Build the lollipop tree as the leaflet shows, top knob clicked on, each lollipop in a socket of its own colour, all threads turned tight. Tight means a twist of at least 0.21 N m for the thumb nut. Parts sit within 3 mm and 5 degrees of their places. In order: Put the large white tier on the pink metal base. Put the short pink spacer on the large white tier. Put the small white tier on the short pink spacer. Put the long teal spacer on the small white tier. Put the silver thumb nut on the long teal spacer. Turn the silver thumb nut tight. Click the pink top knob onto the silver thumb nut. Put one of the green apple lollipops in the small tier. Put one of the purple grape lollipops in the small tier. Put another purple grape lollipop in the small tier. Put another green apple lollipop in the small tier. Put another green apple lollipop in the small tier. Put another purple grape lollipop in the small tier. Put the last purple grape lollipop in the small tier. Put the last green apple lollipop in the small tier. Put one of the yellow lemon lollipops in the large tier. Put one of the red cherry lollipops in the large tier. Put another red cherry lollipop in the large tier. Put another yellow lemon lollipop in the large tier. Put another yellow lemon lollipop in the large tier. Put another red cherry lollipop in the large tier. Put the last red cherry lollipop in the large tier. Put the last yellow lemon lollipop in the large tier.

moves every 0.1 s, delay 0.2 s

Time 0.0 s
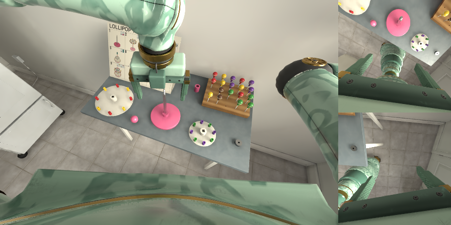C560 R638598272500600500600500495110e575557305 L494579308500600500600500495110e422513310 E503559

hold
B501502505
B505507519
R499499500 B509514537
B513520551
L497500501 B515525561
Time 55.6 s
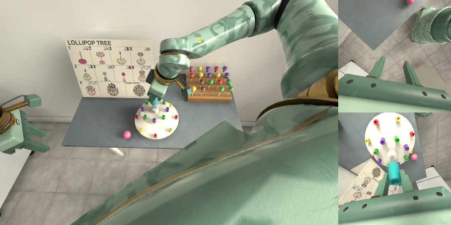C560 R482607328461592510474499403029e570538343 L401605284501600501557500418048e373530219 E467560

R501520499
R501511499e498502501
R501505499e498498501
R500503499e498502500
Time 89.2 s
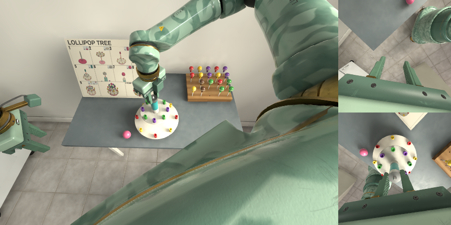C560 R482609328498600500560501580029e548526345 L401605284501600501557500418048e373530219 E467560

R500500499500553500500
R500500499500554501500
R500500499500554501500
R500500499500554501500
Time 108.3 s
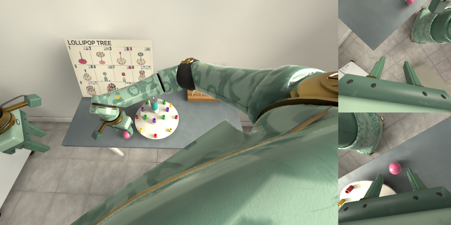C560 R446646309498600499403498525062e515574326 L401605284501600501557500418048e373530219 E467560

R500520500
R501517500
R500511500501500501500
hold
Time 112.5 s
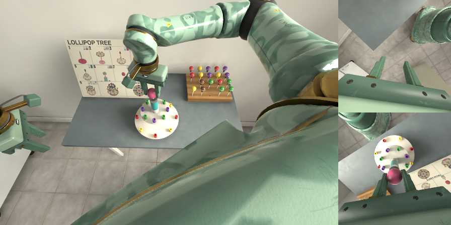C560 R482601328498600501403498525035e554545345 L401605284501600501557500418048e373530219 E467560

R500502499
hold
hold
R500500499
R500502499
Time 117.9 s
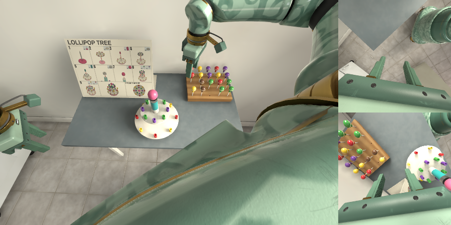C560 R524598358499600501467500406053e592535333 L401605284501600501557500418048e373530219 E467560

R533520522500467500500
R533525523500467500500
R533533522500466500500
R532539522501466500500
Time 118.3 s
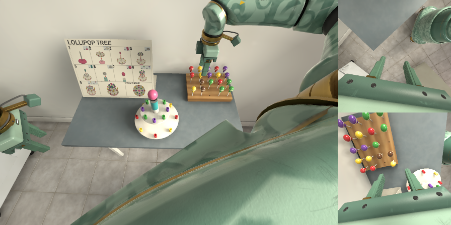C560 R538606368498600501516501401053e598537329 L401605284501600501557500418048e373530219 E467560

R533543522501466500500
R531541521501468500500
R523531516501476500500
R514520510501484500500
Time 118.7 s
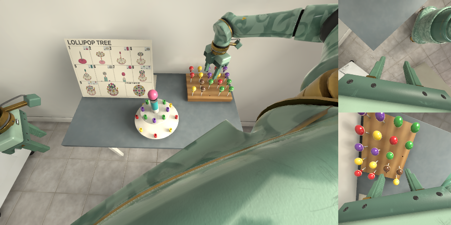C560 R551624377498600501560502420053e598541329 L401605284501600501557500418048e373530219 E467560

R507509505501492500500
hold
hold
hold
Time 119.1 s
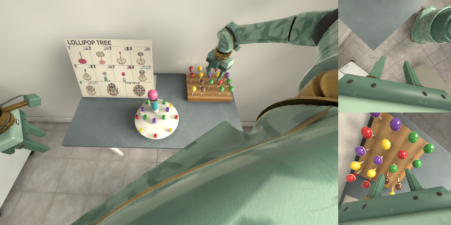C560 R555629381498600502571503430053e597542329 L401605284501600501557500418048e373530219 E467560

hold
hold
R499500499
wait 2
R499500500500500500484
R500504500e496498503
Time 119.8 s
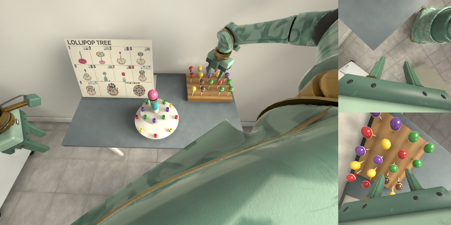C560 R555629380498600502571503430053e597542329 L401605284501600501557500418048e373530219 E467560

R500510500
R501517501
R501522500499501500500
R500519501
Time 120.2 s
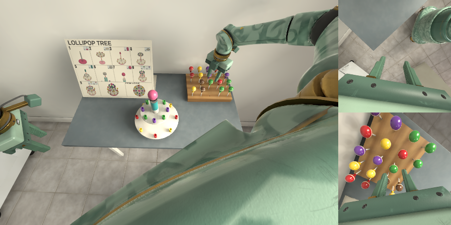C560 R554633381498600502571503430037e595543331 L401606284501600501557500418048e373531220 E467560

R500514500
hold
R501501500
hold
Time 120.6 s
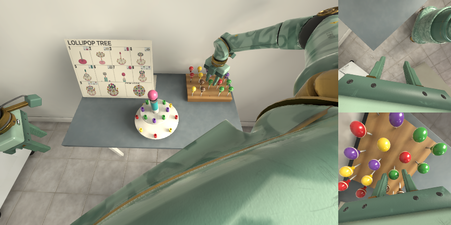C560 R554640381498600501570502429037e592546332 L401606284501600501557500418048e373530219 E467560

hold
R500500499500500500462
hold
hold
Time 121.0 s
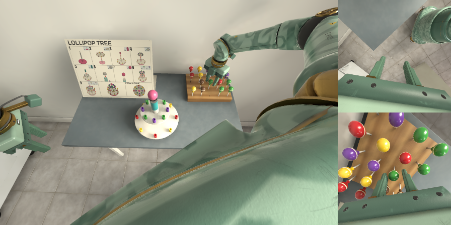C560 R554640381498600501570502429037e592546332 L401605284501600501557500418048e373530219 E467560

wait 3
R500498500
R500492500
R500482500
R500468500
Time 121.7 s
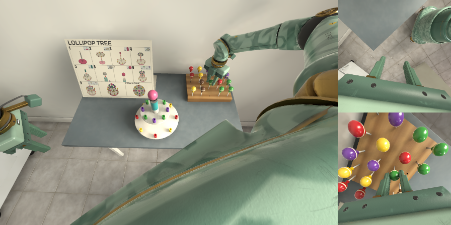C560 R554640381498600501570502429024e593545332 L401605284501600501557500418048e373530219 E467560

R498457498
R492450493
R485446488
R479449482
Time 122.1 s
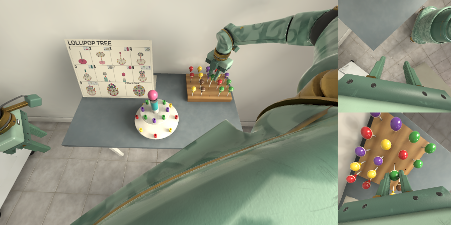C560 R554625381498600502570503429024e598540328 L401605284501600501557500418048e373530219 E467560

R474454476
R469466467
R466479460
R463490455
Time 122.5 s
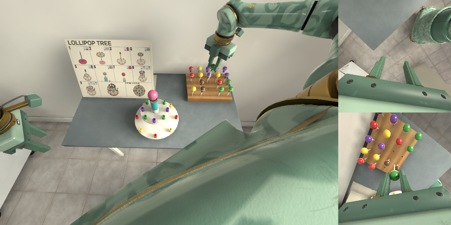C560 R545605372498600502571503429024e601536326 L401606284501600501557500418048e373530220 E467560

R462497453
R462500452e484496513
R462500453
R462499453500500500500
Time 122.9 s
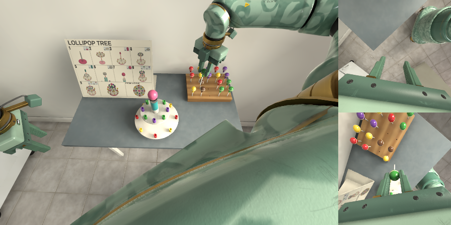C560 R530602353499600502571502429024e598535329 L401605284501600501557500418048e373530220 E467560

R462500452
R462500452
R462500452
R461500454
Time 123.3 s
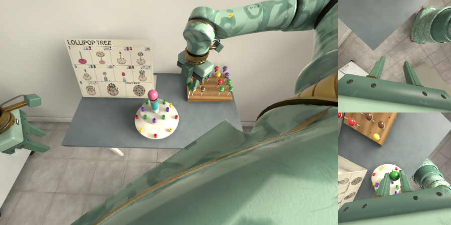C560 R515601333499600502571502429024e584534337 L401605284501600501557500418048e373530219 E467560

R459501456
R453504466
R448506480
R445508498
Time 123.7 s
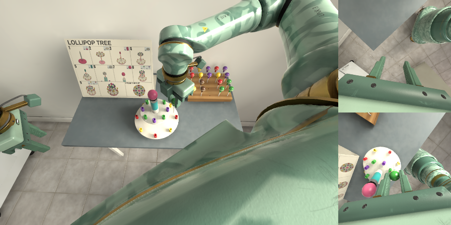C560 R499601315499600501571501429024e561536345 L401605284501600501557500418048e373530219 E467560

R448509513500500501500
R460508517
R474505513
R487503507
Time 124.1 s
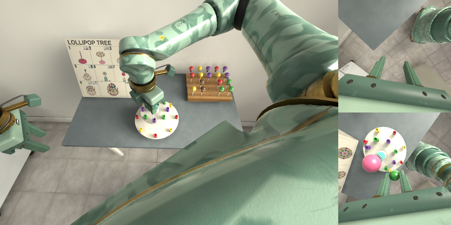C560 R477605315500600500571500429024e542539345 L401605284501600501557500418048e374530219 E467560

hold
hold
R500499499
hold
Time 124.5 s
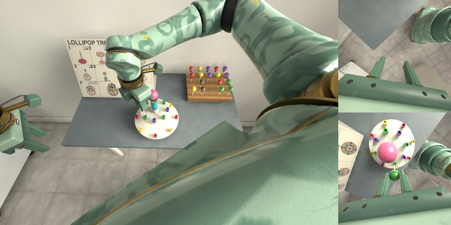C560 R472606318499600501571501429024e539539345 L401605284501600501557500418048e373530219 E467560

R500501499
R500503500
R500506500
R501509499499499500500
R502511498500499501500
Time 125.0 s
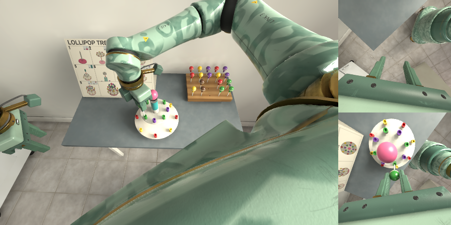C560 R472607318499600501571501429024e539540345 L401605284501600501557500418048e373530219 E467560

R502511498501500502500
R502508499501500502500
R501505499
hold
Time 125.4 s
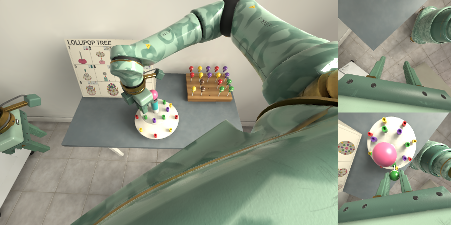C560 R473611318497600501571503430024e540543345 L401605284501600501557500418048e373530219 E467560

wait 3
R501500499
hold
R502500499
hold
hold
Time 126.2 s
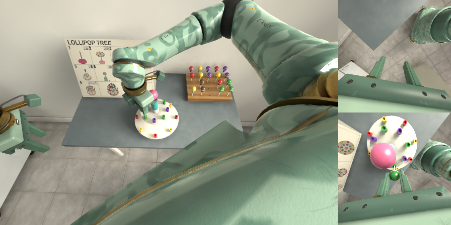C560 R473612318496600501571504430024e540543345 L401605284501600501557500418048e373530219 E467560

hold
R501500499500500499510
R501500499500500499508
hold
hold
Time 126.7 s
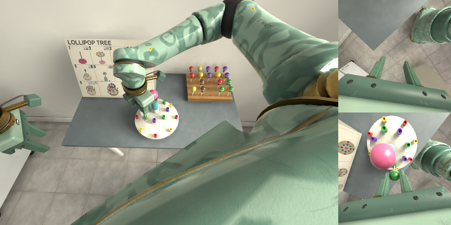C560 R473612317497600502571504430034e540543345 L401605284501600501557500418048e373530219 E467560

R500497500
R500493500
R500482499500500501500
R501466499
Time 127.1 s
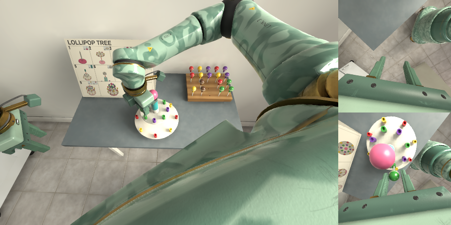C560 R473611317497600501571503430032e540542345 L401605284501600501557500418048e373530219 E467560

R508457504500499499500
R519458513501496497500
R532469524502493496500
R544486533502491495500
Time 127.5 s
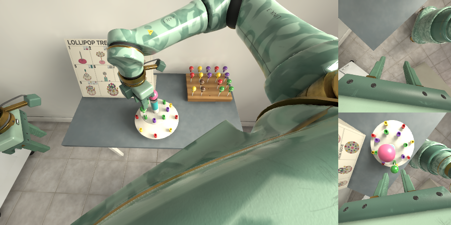C560 R475597319497600502572504431032e545532345 L401605284501600501557500418048e373530219 E467560

R552496539503490494500
R553499541503490493500
R553499540504490493500
R553500540504489493500
